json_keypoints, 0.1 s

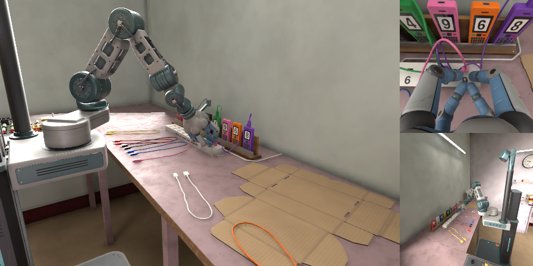R 578 -82 56, 60 -2 -80, -56 -72 -41, 16, tips 0 -22 155, 20 0 155, 0 13 153, -9 0 152. Base. Camera -41 -921 416, 54 79 -30, 83 -56 1
{"arm": {"points": [505.4, -79.5, 151.5, 587.9, -68.6, 63.2, 567.5, -94.5, 48.4], "thumb": [0.0, -22.3, 154.6], "index": [19.9, 0.0, 155.1], "middle": [0.0, 12.8, 153.0], "ring": [-9.1, 0.0, 151.7]}, "base": [0.0, 0.0, 0.000]}

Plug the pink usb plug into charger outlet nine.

{"arm": {"points": [476.7, -76.8, 170.1, 555.6, -64.6, 78.7, 534.3, -90.7, 64.1], "thumb": [0.0, -21.4, 154.2], "index": [20.9, 0.0, 155.1], "middle": [0.0, 17.8, 154.0], "ring": [-16.0, 0.0, 152.7]}, "base": [-0.1, 0.0, 0.000]}
